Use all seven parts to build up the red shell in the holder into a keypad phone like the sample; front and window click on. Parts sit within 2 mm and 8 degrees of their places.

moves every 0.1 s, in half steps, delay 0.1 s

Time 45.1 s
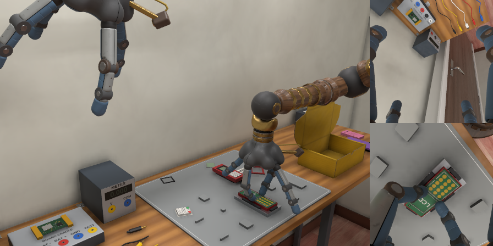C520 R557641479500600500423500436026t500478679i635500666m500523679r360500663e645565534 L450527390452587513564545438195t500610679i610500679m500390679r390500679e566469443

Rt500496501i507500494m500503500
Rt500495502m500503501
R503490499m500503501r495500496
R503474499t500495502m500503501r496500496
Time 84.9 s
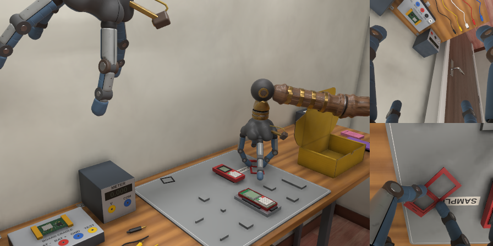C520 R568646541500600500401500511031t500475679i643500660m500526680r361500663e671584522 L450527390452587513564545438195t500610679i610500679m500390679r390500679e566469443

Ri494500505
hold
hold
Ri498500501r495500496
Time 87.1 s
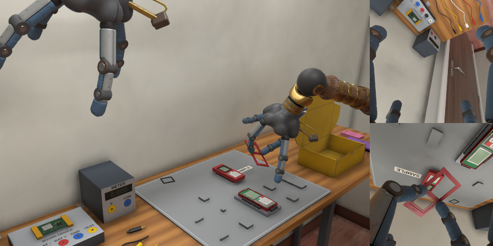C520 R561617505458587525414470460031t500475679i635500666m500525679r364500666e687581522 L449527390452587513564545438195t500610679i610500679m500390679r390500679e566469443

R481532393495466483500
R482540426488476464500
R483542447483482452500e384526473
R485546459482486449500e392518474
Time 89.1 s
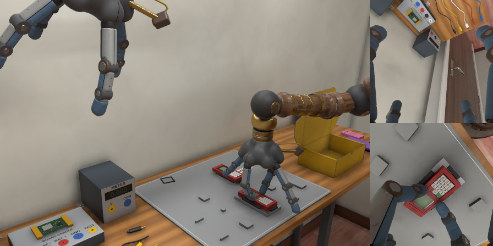C520 R557640478500600500423500436031t500475679i635500666m500525679r364500666e649579525 L450527390452587513564545438195t500610679i610500679m500390679r390500679e567469443

hold
hold
Rr495500496
Rt500502499i503500498m500497498
Rt500499500i508500494m500500499r491500493
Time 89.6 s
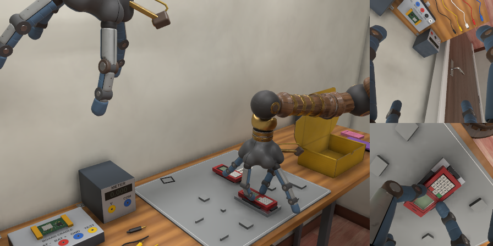C520 R557640478500600500423500436031t500475679i635500666m500525679r364500666e649579525 L450527390452587513564545438195t500610679i610500679m500390679r390500679e566469443

Rt500497500i510500492m500503500r492500493
Ri509500493m500503500r495500495
Rm500503500r497500497
hold
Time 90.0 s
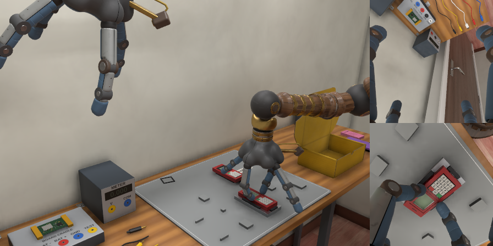C520 R557640478500600500423500436035t500473679i644500659m500527679r356500659e649579525 L450527390452587513564545438195t500610679i610500679m500390679r390500679e566469443

R501490498
R501480498
R501466496
R501458496e484474520
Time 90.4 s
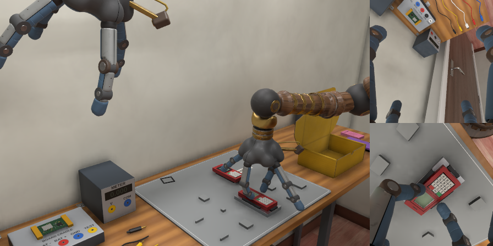C520 R557638478500600500423500436037t500472679i646500657m500528679r355500658e649578525 L450527390452587513564545438195t500610679i610500679m500390679r390500679e566469443

R501472496e486474521
hold
hold
hold
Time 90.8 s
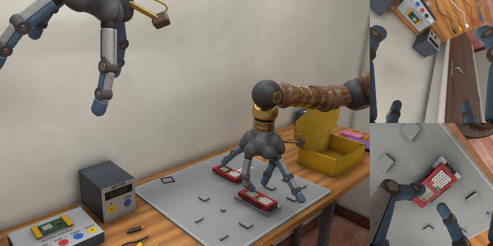C520 R557633478500600501423500436037t500472679i646500657m500528679r355500658e647574528 L450527390452587513564545438195t500610679i610500679m500390679r390500679e566469443

Ri499500501
Rt500506501i485501512m500500502r513500511
Rt500527497i450502529m499499504r550502529
Rt500547487i417504533m499502509r585503533
Rt500548481i406504521m499503509r594503523
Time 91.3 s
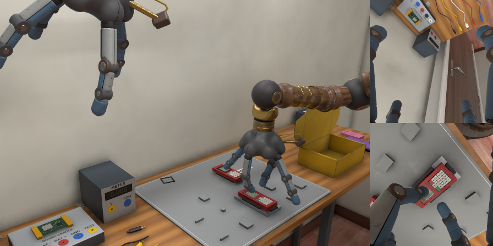C520 R557633478500600500423500436023t500487679i620501676m500529682r379501676e647574528 L450527390452587513564545438195t500610679i610500679m500390679r390500679e567469443

Rt500532483i432503508r567502507
Rt500513491i465502499m500499501
Rt500505496i483501498m500498500r518500497
Rt500499500i488499495m500488494r512500495
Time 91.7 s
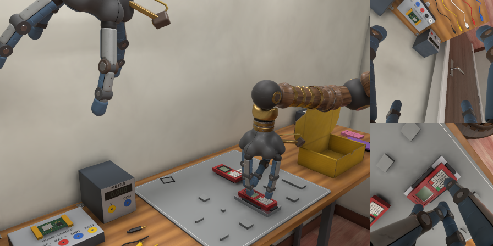C520 R557633478500600500423500436000t500525663i542505692m499534690r458503691e647574528 L450527390452587513564545438195t500610679i610500679m500390679r390500679e567469443

Rt500492506i487497481m500492482r512498482
Rt500479514i493496459m501494460r506497460
Rt500476515i506496449m501506449r495497450
Rt500478513i512497461m501504456r489498461
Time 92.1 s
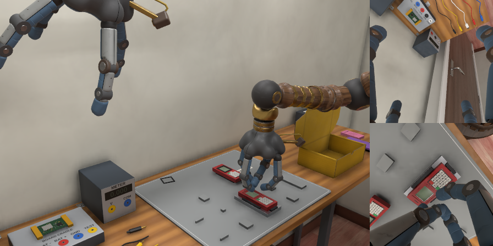C520 R557633478500600500423500436000t500521666i522502662m499533671r478501663e647574528 L450527390452587513564545438195t500610679i610500679m500390679r390500679e567469443

Rt500488506m500504478
Rt500497502i505500494m500505496
Ri502500498m500502497r498500498
R499496497499498502500
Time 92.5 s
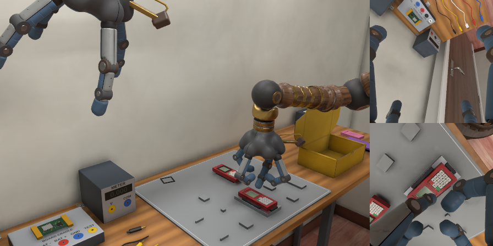C520 R557633478500600500423500436015t500500679i534500633m500534636r467500633e647574528 L450527390452587513564545438195t500610679i610500679m500390679r390500679e567469443

R496482499504496508500r499500499
R492466504508492520500
R478456513517486542500
R462454524525482560500
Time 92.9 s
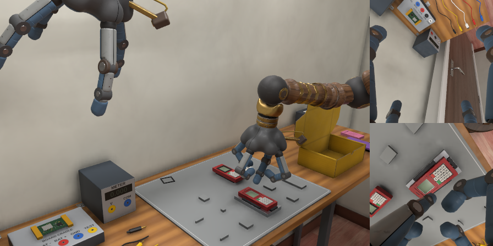C520 R554628479488599504427494432015t500500679i534500632m500534632r466500632e649573529 L450527390452587513564545438195t500610679i610500679m500390679r390500679e567469443

R438454537527474554500
R417460549527466537500
R399474557526462518500
R391484561527460503500e430426536
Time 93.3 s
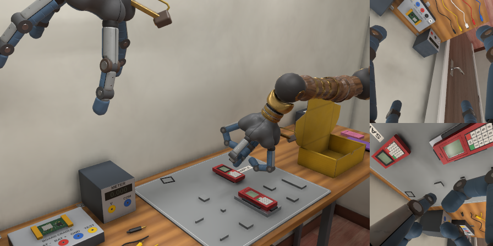C520 R538619489454587516447487416015t500500679i534500632m500534632r466500632e657567535 L450527390452587513564545438195t500610679i610500679m500390679r390500679e566469443

R389492560529458497500e419420531
R389498560529458497500e420426520
R393508562529458497500e423436508
R396516560527458497500e422442500
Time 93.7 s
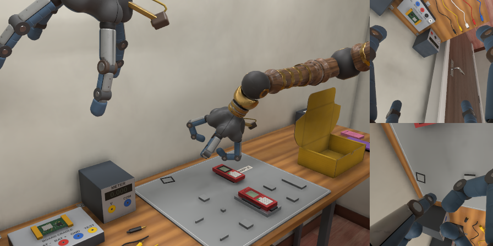C520 R513618503451585519476508403015t500500679i534500632m500534632r466500632e640551542 L449527390452587513564545438195t500610679i610500679m500390679r390500679e566469443

R396530558527460497500
R401540556526464492500
R418546545523474478500e403486457
R437550533519484464500e389496437
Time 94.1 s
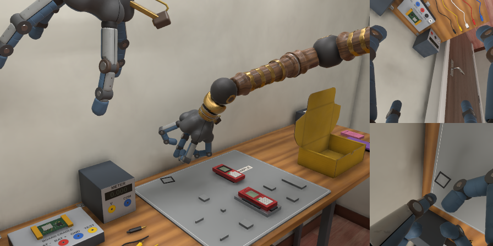C520 R492626516451585521505527404015t500500679i534500632m500534632r466500632e623540540 L450527390452587513564545438195t500610679i610500679m500390679r390500679e567469443

R453552519519488460500
R468548512516490467500
R483546505513492477500
R496538501508496488500
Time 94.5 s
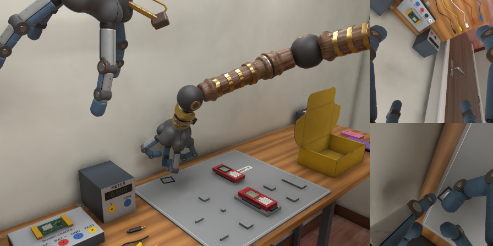C520 R483638521472592528522535409015t500500679i534500632m500534632r466500632e601538527 L449527390452587513564545438195t500610679i610500679m500390679r390500679e567469443

R503524499
R504510499
R503502499500500500500
hold
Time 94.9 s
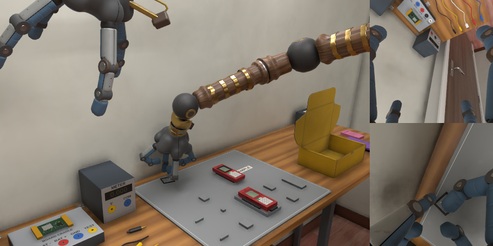C520 R483643521475592530524536410015t500500679i534500632m500534632r466500632e596541522 L450527390452587514564545438195t500610679i610500679m500390679r390500679e567469443

hold
R502498494
R503500491
R505508493
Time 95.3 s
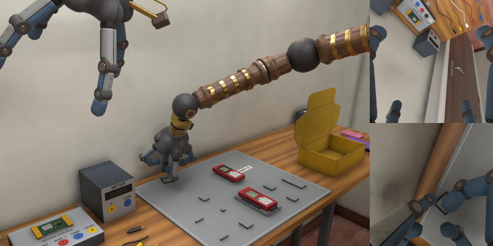C520 R483643521475592530525536410015t500500679i534500632m500534632r466500632e596541522 L450527390452587513564545438195t500610679i610500679m500390679r390500679e567469443

R503516497
R501516498
R501512496
R503506499
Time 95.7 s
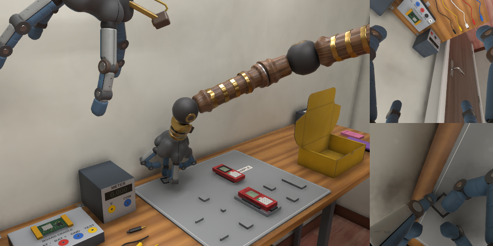C520 R483646520475592530525536410015t500500679i534500632m500534632r466500632e596542520 L450527390452587513564545438195t500610679i610500679m500390679r390500679e567469443

hold
Rt500499500
Rt500498500
R503500497
R505500493t500499500
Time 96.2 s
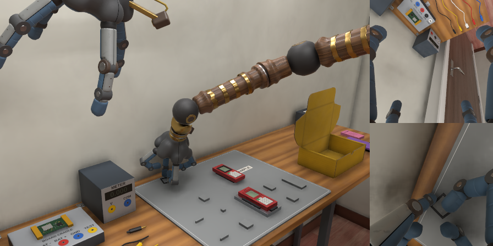C520 R483647520475592530525536410015t500500679i534500632m500534632r466500632e596543520 L450527390452587514564545438195t500610679i610500679m500390679r390500679e567469443

R507500487t500501500
R509500480t500501500
R512500472
R515500469t500504498e495500496
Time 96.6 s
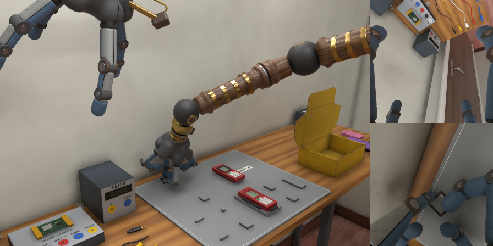C520 R484647518475592530524536410019t500496681i534500632m500534632r466500632e596543521 L450527390452587513564545438195t500610679i610500679m500390679r390500679e567469443

R515500471t500505497
R511500476t500506497
R507500481
R503496491
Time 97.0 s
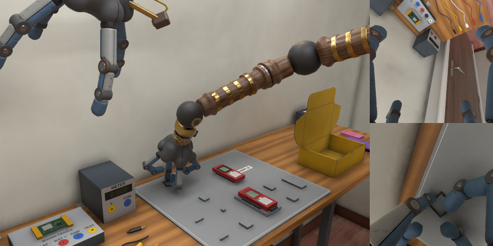C520 R486647513475592530524536410016t500499679i534500632m500534632r466500632e597543521 L450527390452587513564545438195t500610679i610500679m500390679r390500679e567469443

R503492499t500503498
R502482501t500501499
R503476499t500498501
R501482498
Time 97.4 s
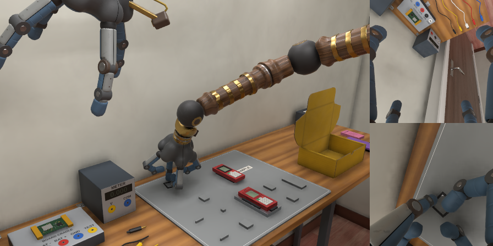C520 R487646512475592530524536410013t500503677i534500632m500534632r466500632e597542522 L450527390452587513564545438195t500610679i610500679m500390679r390500679e567469443

hold
hold
hold
hold
R503496499
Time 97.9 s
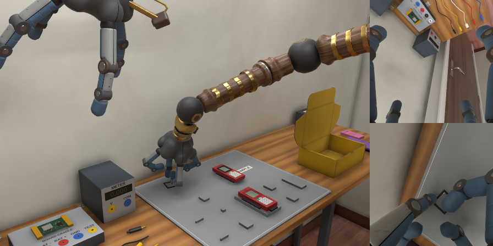C520 R486643512475592530525536410015t500500679i534500632m500534632r466500632e597541522 L450527390452587513564545438195t500610679i610500679m500390679r390500679e567469443

R504496499
hold
hold
hold
R505488493
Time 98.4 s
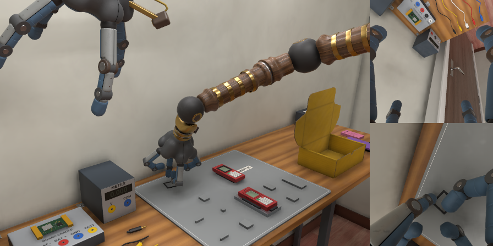C520 R487643512475592530525536410015t500500679i534500632m500534632r466500632e597541523 L450527390452587513564545438195t500610679i610500679m500390679r390500679e567469443

R511474487
R518458479
R523448472
R522452474e502478511
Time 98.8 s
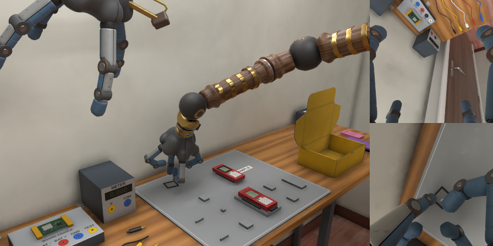C520 R489638510475592530524536410015t500500679i534500632m500534632r466500632e599539525 L450527390452587513564545438195t500610679i610500679m500390679r390500679e567469443

R518460479e499478508
R512470483
R509480486
R506488494
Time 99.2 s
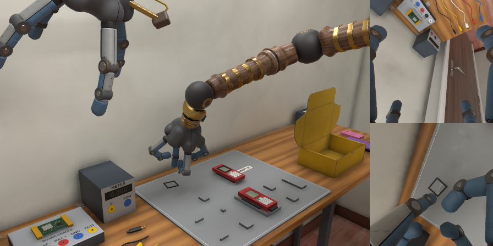C520 R492630506474592530524536410015t500500679i534500632m500534632r466500632e601534528 L450527390452587514564545438195t500610679i610500679m500390679r390500679e567469443

hold
hold
R501498498
Rt500499500i500500501r500500501
Rt500483507i508500516m500504513r492500516
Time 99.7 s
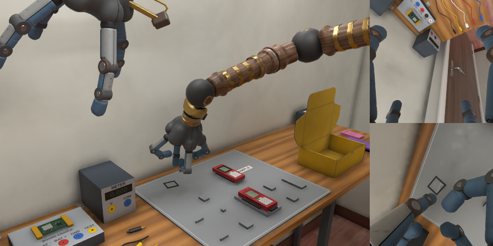C520 R493628505475592530525536410015t500500679i534500632m500534632r466500632e601534529 L450527390452587513564545438195t500610679i610500679m500390679r390500679e567469443

Rt500448513i540500540m500524537r460500540
Rt500420508i583500538m500555546r417500537
Rt500412495i597500512m500569532r404500512
Rt500442489i575500487r425500488
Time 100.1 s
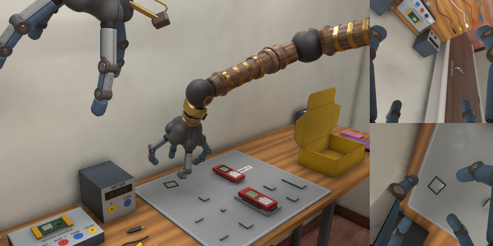C520 R493628505475592530525536410112t500438691i589500677m500569676r411500676e601534528 L450527390452587513564545438195t500610679i610500679m500390679r390500679e567469443

Rt500467489m500527499r462500483
Rt500488495i513500490
Ri505500496r496500496
hold
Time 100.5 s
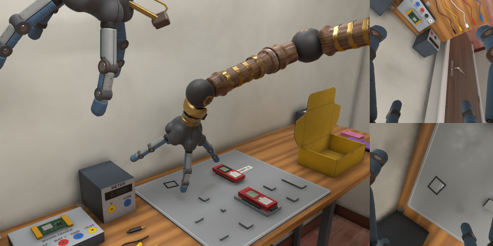C520 R493628505475592530525536410196t500391679i644500659m500609679r356500659e601534529 L450527390452587513564545438195t500610679i610500679m500390679r390500679e567469443

Rt500498499m500501499
Rt500504501m500497501
hold
hold
Rt500504501m500497501
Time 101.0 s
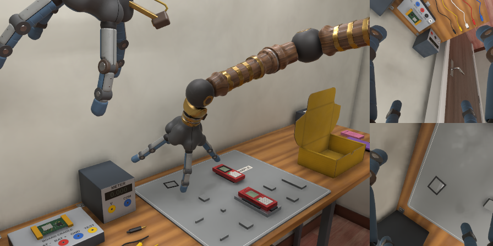C520 R493628505475592530525536410196t500393679i646500657m500608679r359500662e601534529 L450527390452587513564545438195t500610679i610500679m500390679r390500679e567469443

Rt500504501m500497501
Rt500504501m500497501
Rt500504501m500497501
Rt500504501m500497501
Rt500504501m500497501
Rt500504501m500497501
Rt500504501m500497501
Rt500504501m500497501
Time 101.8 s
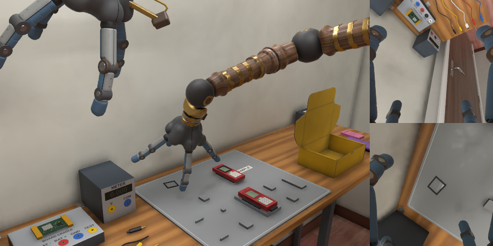C520 R493628505475592530525536410180t500402682i646500658m500602682r359500662e601534529 L450527390452587513564545438195t500610679i610500679m500390679r390500679e567469443

Rt500495497m500505497
Rt500500497m500500497
Rt500506497m500496497
Rt500510499m500492499
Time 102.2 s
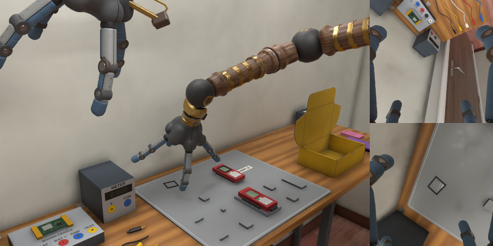C520 R493628505475592530525536410181t500402680i646500658m500602680r359500662e601534529 L450527390452587513564545438195t500610679i610500679m500390679r390500679e567469443

Rt500509499m500490499
Rt500506499m500489499
Rt500504500m500489500
Rt500503500m500488500
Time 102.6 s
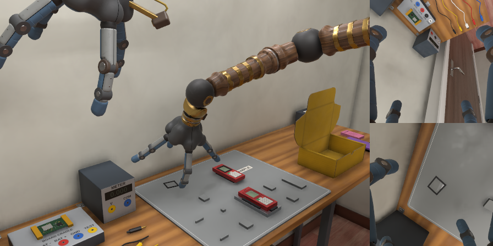C520 R493628505475592530525536410157t500414679i646500658m500590679r359500662e601534529 L450527390452587513564545438195t500610679i610500679m500390679r390500679e567469443

Rt500505500m500487500
Rt500507500m500488500
Rt500508500m500488500
Rt500507500m500488500
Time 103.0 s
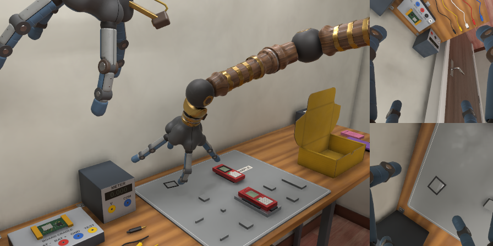C520 R493628505475592530525536410137t500419679i646500658m500575679r359500662e601534529 L450527390452587513564545438195t500610679i610500679m500390679r390500679e567469443

Rt500507500m500488500
Rt500507500m500488500
Rt500509500m500488500
Rt500512500m500488500
